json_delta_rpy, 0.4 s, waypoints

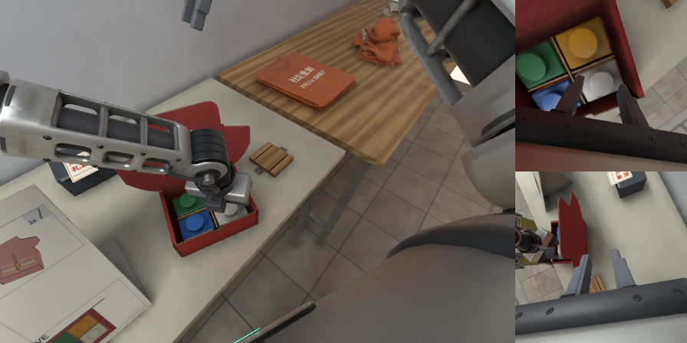R 584 -136 373, -8 50 -86, 99 15 0, 30. L 370 -88 83, 16 -12 -98, -58 -81 0, 50. Base. Head -26 52. Camera 108 -33 529, 55 -27 -79, -44 -90 0

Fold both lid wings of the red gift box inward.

{"right": {"position": {"x": -0.3, "y": -0.2, "z": 0.2}}, "left": {"position": {"x": 4.4, "y": 53.3, "z": 75.6}, "rotation": {"roll": 1.9, "pitch": -5.1, "yaw": -10.6}, "grip": 0.24}}
